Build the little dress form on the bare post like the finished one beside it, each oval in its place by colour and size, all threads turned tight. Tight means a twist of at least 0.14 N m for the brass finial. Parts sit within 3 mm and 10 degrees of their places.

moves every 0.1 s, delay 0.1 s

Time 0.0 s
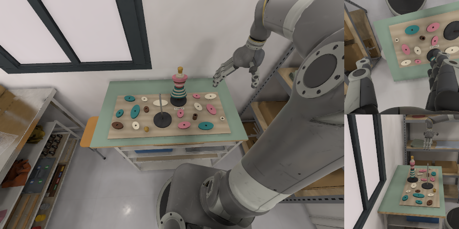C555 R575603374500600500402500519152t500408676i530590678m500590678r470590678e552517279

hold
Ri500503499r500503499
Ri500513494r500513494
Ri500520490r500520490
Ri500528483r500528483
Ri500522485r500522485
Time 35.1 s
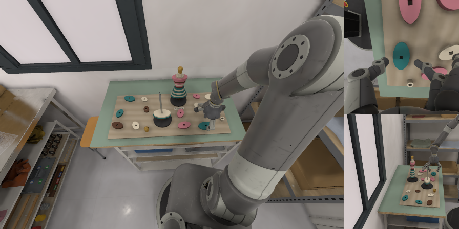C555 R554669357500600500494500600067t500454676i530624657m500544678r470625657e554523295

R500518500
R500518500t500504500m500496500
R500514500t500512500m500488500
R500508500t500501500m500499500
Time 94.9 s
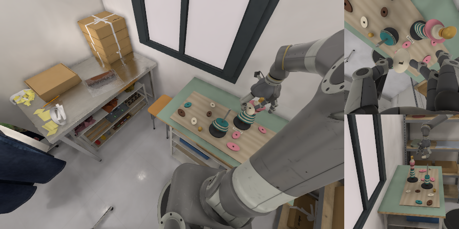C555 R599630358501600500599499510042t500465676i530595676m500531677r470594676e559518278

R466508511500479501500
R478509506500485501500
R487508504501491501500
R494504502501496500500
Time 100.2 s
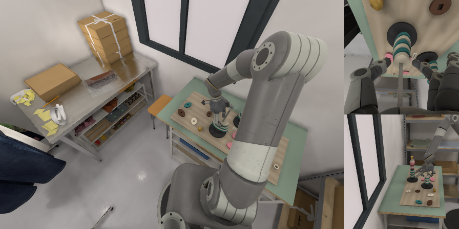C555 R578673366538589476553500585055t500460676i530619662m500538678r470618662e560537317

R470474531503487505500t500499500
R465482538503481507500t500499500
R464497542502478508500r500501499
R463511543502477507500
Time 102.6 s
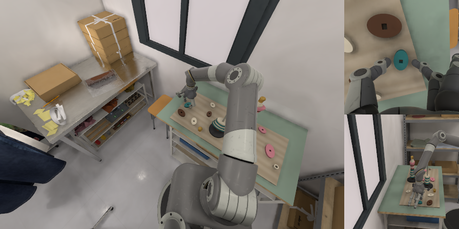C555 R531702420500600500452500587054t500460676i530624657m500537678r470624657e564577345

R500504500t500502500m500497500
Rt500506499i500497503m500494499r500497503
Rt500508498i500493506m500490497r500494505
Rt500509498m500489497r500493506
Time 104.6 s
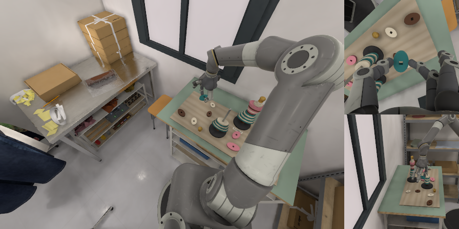C555 R555649395500600502476498597038t500467676i530600675m500528677r470596675e574533305

R533457464498506500500
R535468458499508500500
R536480455499510500500
R533492458498511500500
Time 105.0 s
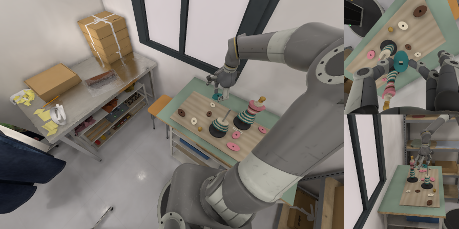C555 R568634380500600502487499599038t500467676i530600675m500528677r470596675e570524289

R528501466498511501500
R520506477499508501500
R511506486499505500500
R505503493
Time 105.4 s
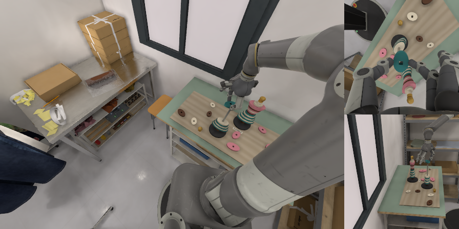C555 R580633365499600501501499600038t500467676i530600675m500528677r470596675e564519278

hold
hold
hold
R500503500
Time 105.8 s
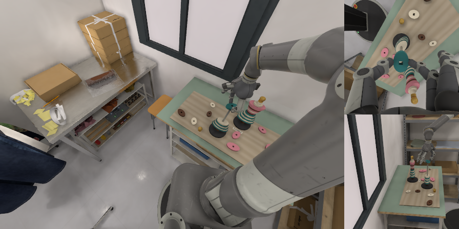C555 R581634363500600500504500600038t500467676i530600675m500528677r470596676e564519278

R500506501500501500500
R500509501
R500511500e508502503
R500511500e508503503
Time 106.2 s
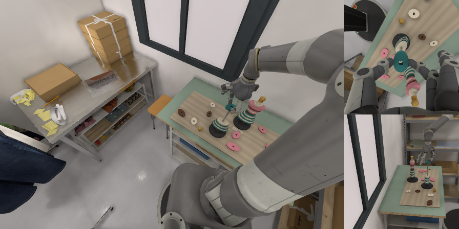C555 R581637364500600500504500600038t500467676i530600675m500528677r470596676e565519279

R501510499e506502503
R500509500
R499507500500501500500
R500505500500510500500
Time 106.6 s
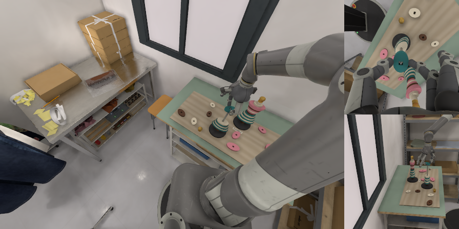C555 R581641364500600500505500600038t500467676i530600675m500528677r470596676e568520280

R501503500500521500500
R501501500500531500500
R501501500500536500500
R501502499500530500500
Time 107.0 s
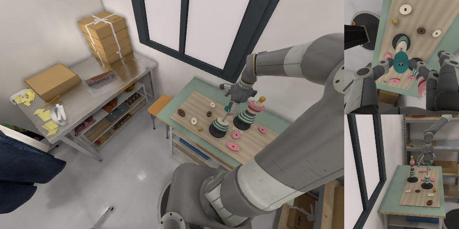C555 R582642364500600500546500589038t500467676i530600675m500528677r470596676e567520281

R500504499500520500500
R500507499500510500500
R500509500500502499500
R499511500498500496500
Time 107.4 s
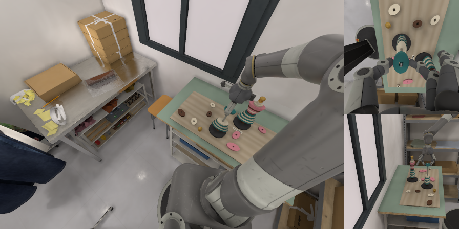C555 R582644363500600500562500578038t500467676i530600675m500528678r470596676e566520282

R499513501495500493500
R498516501492500491500
R498519501491499489500
R498521501491499488500
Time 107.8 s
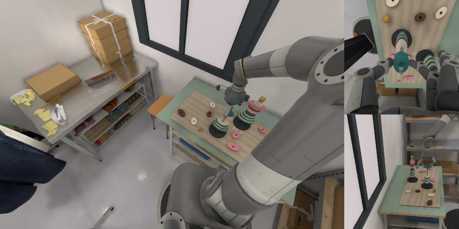C555 R581651364511599491562500578038t500467676i530600675m500528678r470596676e568523289

R498521501491500488500
R498521502491500488500e501518534
R498522501492500489500
R499521501493500491500
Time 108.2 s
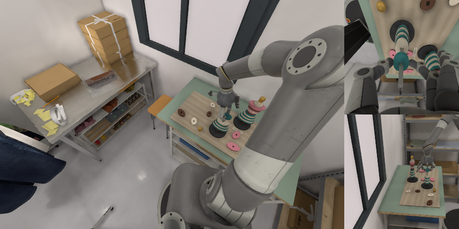C555 R581660364528593478562500578038t500467676i530600675m500528678r470596676e568530303

R499520500495500493500
R499519500
R500517500499499499500
R500513500
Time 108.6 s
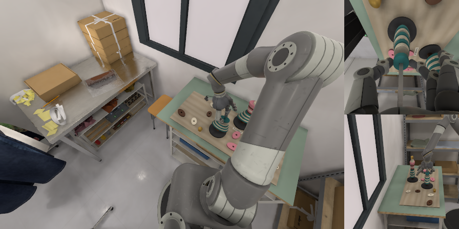C555 R581668364535589472562500578038t500467676i530600675m500528678r470596676e567536314

R500509500
R500506500
R500504500t500506499i500499500m500491498r500499501
R500502500t500502500m500497500r500499500
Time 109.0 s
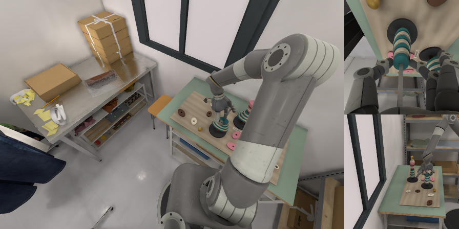C555 R581672364536589472562500579038t500467676i530600675m500528678r470596676e568539317

R500501500t500499500i500501500m500501500r500500499
Rt500498500i500501500m500502500r500501500
Rt500497500m500503500r500501500
Rt500496500m500504500
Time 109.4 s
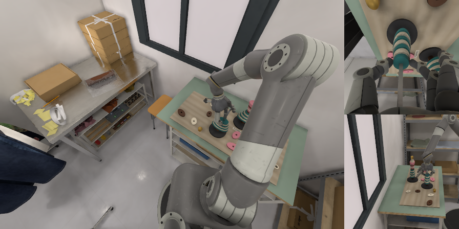C555 R581673364536589472562500579042t500465676i530600675m500530678r470596675e568539317

Rt500496500i500512493m500506500r500513493
Rt500498500i500514491r500519489
Ri500512492r500522486
R498499501500501500500i500513490r500515489
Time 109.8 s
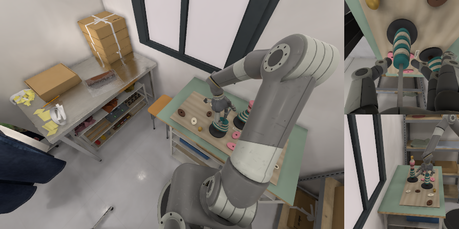C555 R581673364536589472562500579051t500462676i530611668m500536678r470610668e568539317

R494496505500502500500i500514489r500510492
R489494511501506501500m500499500r500506495
R486493519503516503500i500505496
R486495526506526505500i500503497r500502498
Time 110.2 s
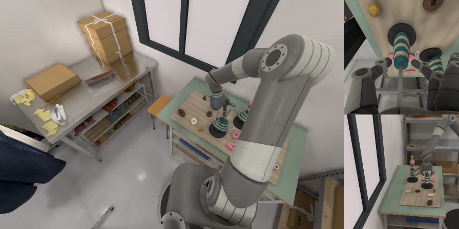C555 R577671368532590470568500573051t500462676i530623659m500536678r470623658e567540318

R489500531510533508500e516511505
R492508534515536509500e522510501
R497518537519536507500i500504497e521509500
R499526536519536505500
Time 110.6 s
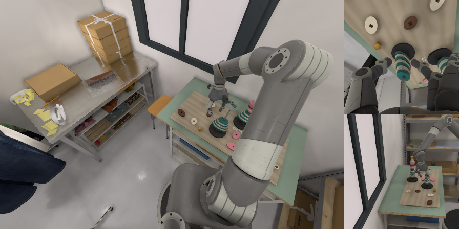C555 R572673382508597477595499531051t500462676i530622660m500536678r470624657e573544321

R501530531516537502500i500502498
R502531524512536500500
R502531519509531499500
R501527513506523499500
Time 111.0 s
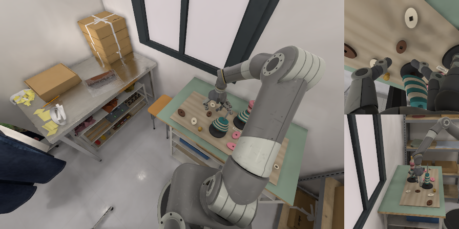C555 R572686395499600495597500477050t500462676i530625657m500536678r470624657e576550324

R501521507504513499500
R501514502503505499500
hold
hold
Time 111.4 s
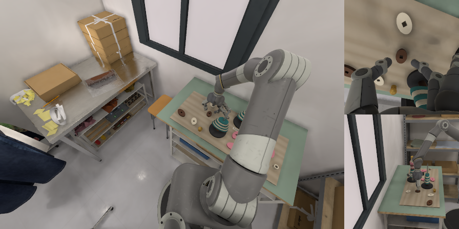C555 R572694398500600500592500460050t500462676i530625657m500536678r470624657e575554329

R500499500500500500500
R500500500
hold
R500503500
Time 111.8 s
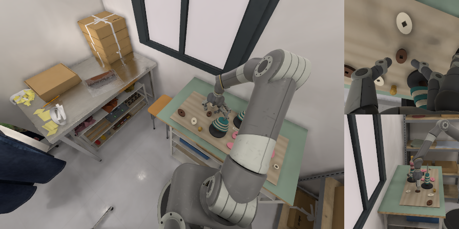C555 R572694398500600500592500460050t500462676i530625657m500536678r470624657e575554329

R500510500
R500516501500500499500
R500519501e502512508
R500518500t500508500m500493500
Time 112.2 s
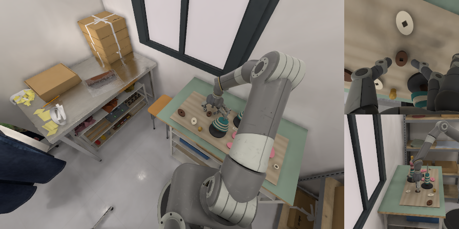C555 R572700398501600500592499460050t500462676i530625657m500536678r470624657e575558332

R501512499t500512500m500488500
R500506499t500509500m500493500
R501504499t500505499i500498501m500495499r500499502
Rt500509498i500493506m500492498r500495504
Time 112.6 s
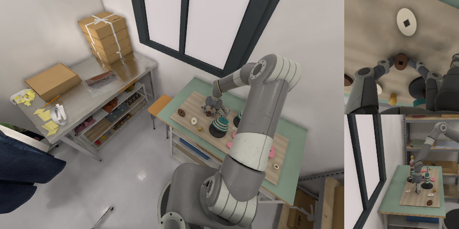C555 R572703399500600501592500460036t500468676i530625657m500527678r470624657e576560333

Rt500510497i500493506m500489496r500493506
Ri500492506m500490497r500492506
Ri500492506r500492506
Ri500492506r500492506
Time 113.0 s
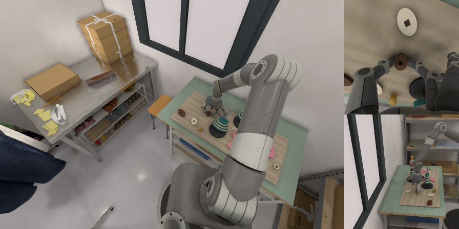C555 R572703399500600501592501460033t500468676i530615665m500524677r470616664e576560333

R503501498i500492505r500492505
R503495498i500492505r500492505
R503484498499498499500i500492505r500492505
R501470496500495499500t500509498i500492505r500492505
